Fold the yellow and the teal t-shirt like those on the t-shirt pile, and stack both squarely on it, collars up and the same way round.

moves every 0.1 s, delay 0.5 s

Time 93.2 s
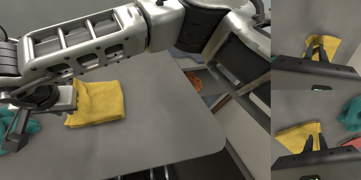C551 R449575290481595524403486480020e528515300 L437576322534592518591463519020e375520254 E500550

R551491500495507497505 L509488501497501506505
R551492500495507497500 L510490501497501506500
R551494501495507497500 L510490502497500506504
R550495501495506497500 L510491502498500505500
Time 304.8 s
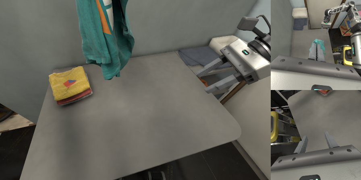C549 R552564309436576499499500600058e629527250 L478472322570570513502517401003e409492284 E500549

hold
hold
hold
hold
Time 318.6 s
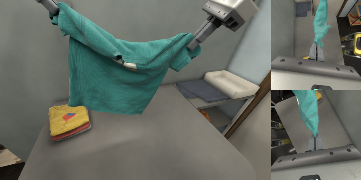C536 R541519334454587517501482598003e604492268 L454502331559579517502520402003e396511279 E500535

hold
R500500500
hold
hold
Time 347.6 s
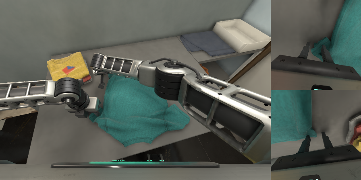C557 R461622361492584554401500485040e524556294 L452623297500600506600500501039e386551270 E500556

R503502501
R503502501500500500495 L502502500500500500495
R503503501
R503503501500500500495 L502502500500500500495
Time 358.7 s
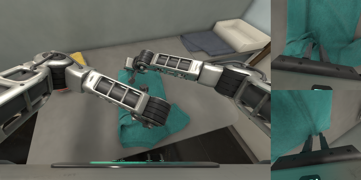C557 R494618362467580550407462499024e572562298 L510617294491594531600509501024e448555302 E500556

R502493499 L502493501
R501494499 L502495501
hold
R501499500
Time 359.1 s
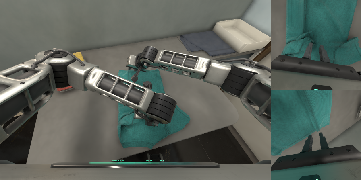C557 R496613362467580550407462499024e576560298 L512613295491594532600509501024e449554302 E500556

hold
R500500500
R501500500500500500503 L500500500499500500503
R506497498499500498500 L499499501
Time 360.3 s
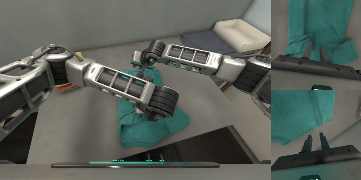C557 R505607359472583548405468499031e583555297 L512610297492595531600508501027e448552303 E500556

R533489484496499491503 L497493508499500499500
R533490483496500491500 L497493509499500499500
R533492481496500490500 L497492511499500499504
R532496478495499491500 L497492511499500499500
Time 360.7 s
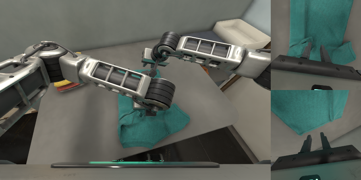C557 R520601354482588544402480500036e593549295 L511607301493595530600507501030e445550304 E500556

R531498476494499493500 L496492511499500498500
R529500475494500496500 L496492511
R527501473493500499500 L497491511499500499503
R525501471493500500500 L497491511
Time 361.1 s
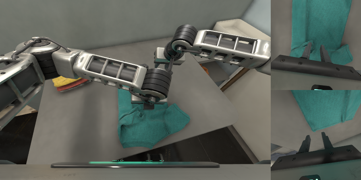C557 R535597347494592540400494500039e602543291 L509604305495596529600505501033e442547304 E500556

R524501471493500500500 L497492511500500499500
R522502469493500500500 L497492511499500498500
R520503468493500500500 L496492511499500498503
R516504469494500500500 L496492509
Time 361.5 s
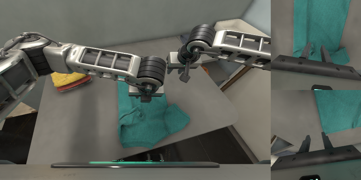C557 R548596336500595531400500499039e611540283 L508600310497596527600503501037e438545305 E500556

R513504472494500500500 L497493508
R510503477495500500500 L498495507499500499500
R507503483497500500500 L499496506
R503502491498500499500 L499498503
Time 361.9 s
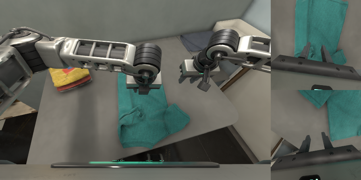C557 R558597322500598521400500499039e619538273 L506596315499597526600501501040e435543305 E500556

hold
hold
hold
L501503494
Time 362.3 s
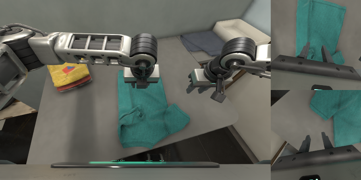C557 R562599312499599515400500499039e623537265 L505594318500597525600500501040e433542305 E500556

L501506487498499500500
L501509481497498500500
L501511478496498500503
L501514475495498500500
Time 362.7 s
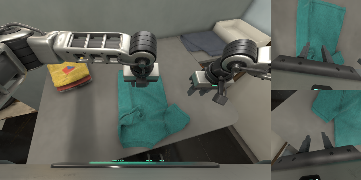C557 R563599311500599514400501499039e623537266 L505594318500597525600500501040e433541305 E500556

L501517472494498500500
L501519472494497499500
L501521475493497499503
L500525479493497500500
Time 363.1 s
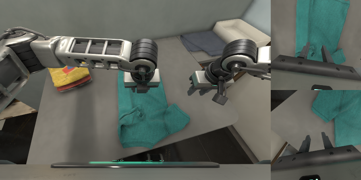C557 R563599311500599514400501499039e623537266 L506597310500598521600500503043e434545304 E500556

L500527484493497500500
L501527490
L500525495
L500520498
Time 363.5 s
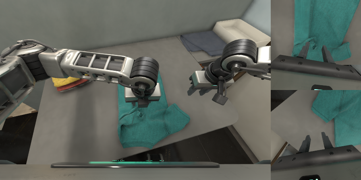C557 R563599311500599514400501499039e623537266 L506606299500599512600499507046e435551302 E500556

L500515500
L500508500
hold
hold
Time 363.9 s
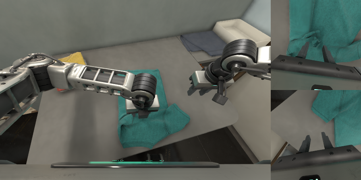C557 R563599311500599514400501499039e623537266 L506617294500600506600500510046e435558299 E500556

L500500500499500500490
L500500500499499500490e500497502
L500500500500499500497
hold
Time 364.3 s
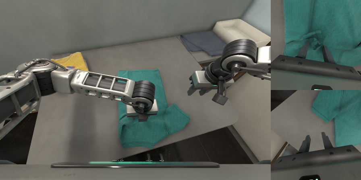C557 R563599311500599514400501499039e623537266 L506621294500600506600500509046e435560299 E500556

hold
L501500501500501500490
L501500500500501500490
L500500500500500500497
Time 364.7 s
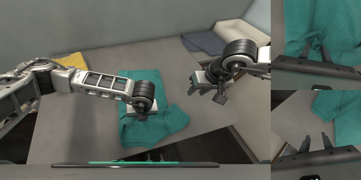C557 R563599311500599514400501499039e623537266 L506621293500600505599500510033e435559299 E500556

L500500500
L500500500500500500490
hold
L501500500500500500497
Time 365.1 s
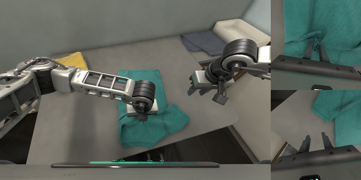C557 R563599311500599514400501499039e623537266 L507621294500600505600500509023e435559299 E500556

hold
L500500500500500500505
L500500500500500500495
hold
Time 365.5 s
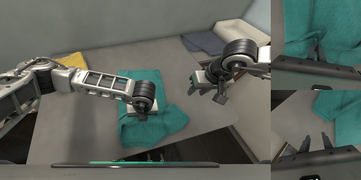C557 R563599311500599514400501499039e623537266 L507621293500600505600500510009e435559299 E500556

hold
hold
hold
hold
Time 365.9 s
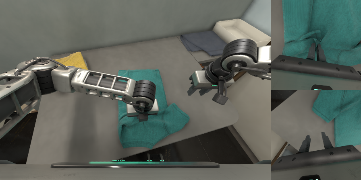C557 R563599311500599514400501499039e623537266 L507621293500600505600500510007e436559299 E500556

L501500500
hold
hold
hold
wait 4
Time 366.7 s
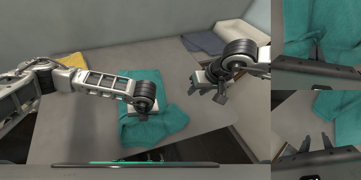C557 R563599311500599514400501499039e623537266 L507621294500600505600500510003e436559299 E500556

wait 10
L501498500
L502496499
L503494498
L504493497500499499500
L506495496500495499500
L507498494500491500500
L508500493500489500500
L509500492500489499500
L508500493500490499500
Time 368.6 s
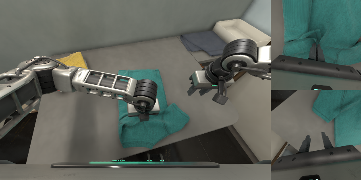C557 R563599311500599514400501499039e623537266 L508619293500600506600500510003e437558300 E500556

L508500494500491499500
L506500495500493500500
L504500496500496500500
L502500498500498500500
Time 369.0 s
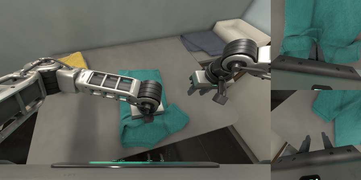C557 R563599311500599514400501499039e623537266 L511618290500600506597499523003e440561299 E500556

L501500499
hold
hold
hold
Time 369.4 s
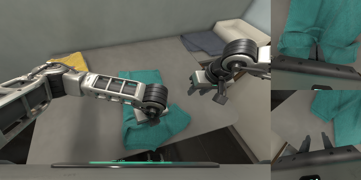C557 R563599311500599514400501499039e623537266 L514618288500600506594498534003e443563298 E500556

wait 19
L498502502
L497503504500500500530
L497500504500504500500
L499496504500508500519
L500491504499510500500
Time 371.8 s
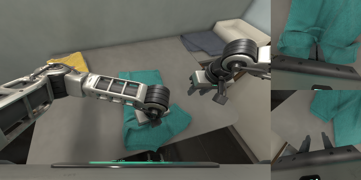C557 R563599311500599514400501499039e623537266 L515618287500600506593498535003e444563298 E500556

L500487503499510501500
L500485503500509501500
L500485503500508500503
L500486504500506500500
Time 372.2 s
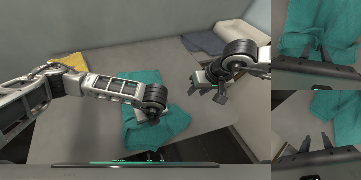C557 R563599311500599514400501499039e623537266 L514618289500600506595498530036e442562298 E500556

L500488503500505500500
L500491502500504500500
L500493501
L500496501500501500500
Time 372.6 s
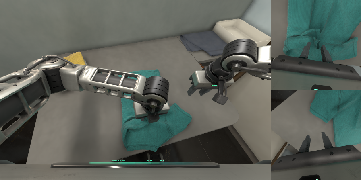C557 R563599311500599514400501499039e623537266 L514612291500600505599499516039e442557301 E500556

hold
hold
L494500497500500501503
L488500494499499501507
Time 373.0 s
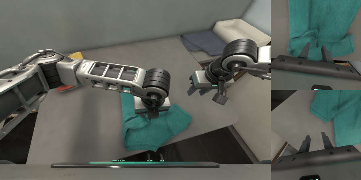C557 R563599311500599514400501499039e623537266 L514608292501600505599499511039e442555302 E500556

L482499492
L478499489499499500505
L473500487499498500500
L471500486498498500509
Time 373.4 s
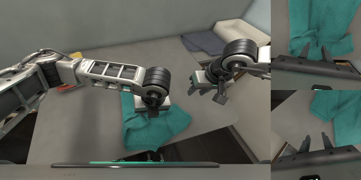C557 R563599311500599514400501499039e623537266 L513607292501600505600499510039e442555302 E500556

L473502485497498500500
L476506485497498501500
L485514489
L494521494
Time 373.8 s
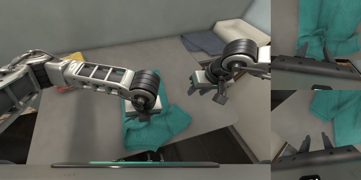C557 R563599311500599514400500499039e623537266 L503607287500600504599500512051e433555300 E500556

L498521498
L499516500
L500509500
hold
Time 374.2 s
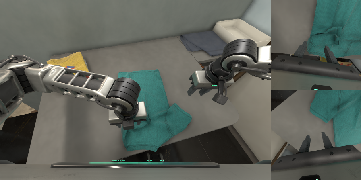C557 R563599311500599514400500499039e623537266 L493610281500600500599500515060e424557297 E500556

hold
L500499500500499500484
hold
L501500500
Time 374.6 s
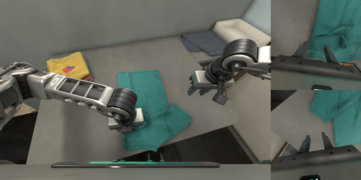C557 R563599311500599514400501499039e623537266 L493617280499600500599501515060e423561295 E500556

hold
hold
L500500500500500500490
L500500500500500500490
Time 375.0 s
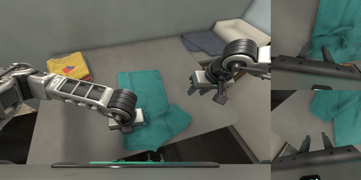C557 R563599311500599514400501499039e623537266 L493617280499600500599501515044e423561295 E500556

L500500500500500500493
hold
hold
hold
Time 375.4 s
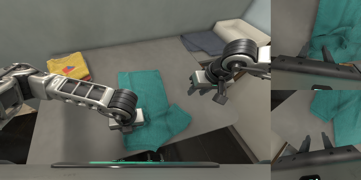C557 R563599311500599514400501499039e623537266 L493617280499600500599501515034e423561295 E500556

L500500500500500500490
L501500500500500500490
L501500500500500500494
hold
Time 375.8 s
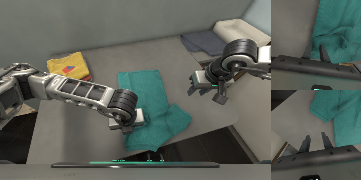C557 R563599311500599514400501499039e623537266 L493617280499600500599501515027e423561295 E500556

L500500500500500500494
L500500500500500500494
hold
L501500500
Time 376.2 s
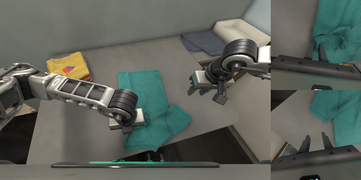C557 R563599311500599514400501499039e623537266 L493617280499600500599501515011e423561295 E500556

hold
L500500500500500500490
hold
hold
hold
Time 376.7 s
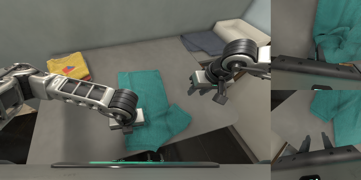C557 R563599311500599514400501499039e623537266 L494617280499600500599501515006e423561295 E500556

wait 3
L502500499
L503500497
L503500494e504499502
L504501492
L505501492500501499500
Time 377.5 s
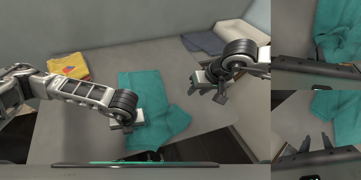C557 R563599311500599514400501499039e623537266 L494617280499600500599501515005e423561295 E500556

L505502491
L505503491
L504503491
L504503492
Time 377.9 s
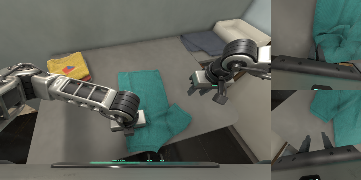C557 R563599311500599514400501499039e623537266 L495617278499600500599501515005e425561296 E500556

L503504493
L503504495
L502503496
L501502498
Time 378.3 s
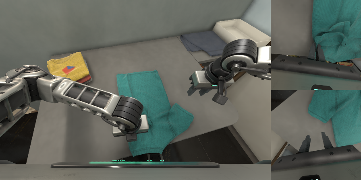C557 R563599311500599514400501499039e623537266 L497618274500600500599500515005e428563295 E500556

L500501499
hold
hold
R494500503500500500503
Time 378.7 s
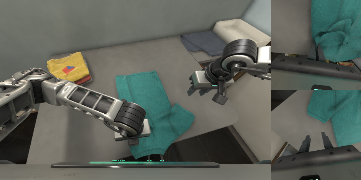C557 R563599311500599514400501499039e623537266 L498619272500600500599500515005e430565295 E500556

R486500507500500500505
R479500511500499500500
R474500513500498500503
R469501514500498500500
R466501516500498500503
R465501517500498501500
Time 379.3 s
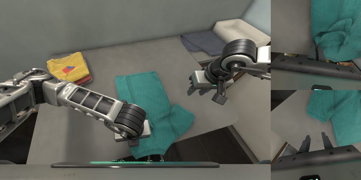C557 R562599312500599514400500499039e623537267 L498620271500600500599500515005e430565295 E500556

R465502516501498501503
R465502516501497500500
R465503516500497500504
R465504516500497500500
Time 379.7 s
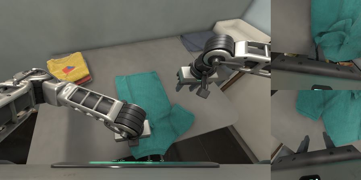C557 R549599318500599513400501496050e612541281 L498620271500600500599500515005e430565295 E500556

R465504515500497500504
R465505515500497501500
R465506515501497501505
R465507514501497500500
